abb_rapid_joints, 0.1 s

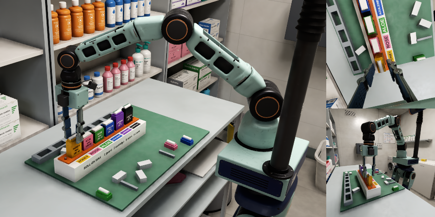R joints -27 48 -1 68 0 63 117, 587 277 156, 1 0 -100, -100 1 -1, 41. Torso joints 436. Base. Camera -249 1133 847, 44 -78 -44, -85 -52 6
MoveAbsJ [-27.0,48.4,-0.7,68.4,0.2,62.8,116.8], vmax, fine, tool0;
g_MoveTo 41.0;
Set_torso [435.6];
Set_base [0.0,0.0,0.0];

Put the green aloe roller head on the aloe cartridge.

MoveAbsJ [-27.0,46.0,-0.1,68.3,-0.3,65.5,114.0], vmax, fine, tool0;
